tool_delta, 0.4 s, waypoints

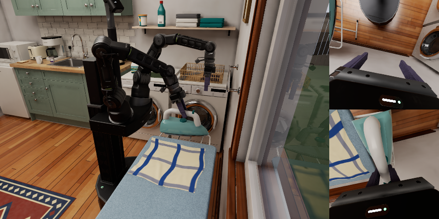R 114 522 1009, 39 91 -12, 30 0 95, 29. L 290 461 1310, 0 100 0, 30 0 96, 110. Camera 1530, 0 44 90, 100 1 0

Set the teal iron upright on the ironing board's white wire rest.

R501500502500500499471 L501500500500500500500
